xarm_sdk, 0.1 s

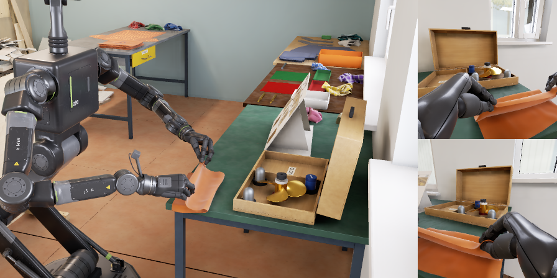R 517 -132 852, 32 68 -66, 90 -1 43, 0, tips 16 42 125, 24 51 126, 7 49 125, -10 42 56, -22 41 51. L 505 84 866, 30 -69 -66, -90 1 -43, 0, tips 13 -43 125, 26 -49 125, 4 -53 126, -10 -43 56, -22 -42 51. Base. Camera 917 -1432 1556, -23 90 -36, 97 26 2
right.set_servo_cartesian([516.5, -132.5, 851.9, 147.2, -37.9, 110.9])
right.set_gripper_position(0)
right.move_thumb(15.9, 42.2, 125.0)
right.move_index(24.4, 51.3, 126.0)
right.move_middle(6.9, 48.7, 125.4)
right.move_ring(-10.4, 42.5, 56.1)
right.move_little(-22.0, 41.4, 51.1)
left.set_servo_cartesian([504.6, 84.0, 866.0, -147.2, -38.1, -112.4])
left.set_gripper_position(0)
left.move_thumb(13.1, -43.1, 125.4)
left.move_index(25.9, -48.8, 125.3)
left.move_middle(4.1, -53.1, 126.1)
left.move_ring(-10.2, -43.0, 56.0)
left.move_little(-21.9, -41.8, 50.8)
base.move(0.0, 0.0, 0.0)

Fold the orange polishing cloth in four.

right.set_servo_cartesian([511.6, -134.1, 847.4, 146.0, -37.5, 112.5])
right.move_thumb(17.0, 63.8, 115.5)
right.move_index(20.4, 39.3, 121.1)
right.move_middle(5.2, 38.5, 119.7)
right.move_ring(-10.6, 42.7, 55.9)
right.move_little(-21.3, 41.0, 51.8)
left.set_servo_cartesian([495.6, 82.2, 857.4, -146.0, -37.8, -112.3])
left.move_thumb(17.1, -68.9, 115.4)
left.move_index(20.9, -38.4, 121.1)
left.move_middle(5.2, -41.3, 119.8)
left.move_ring(-10.8, -42.6, 55.6)
left.move_little(-21.1, -41.0, 51.5)
base.move(-0.2, 0.0, 0.0)
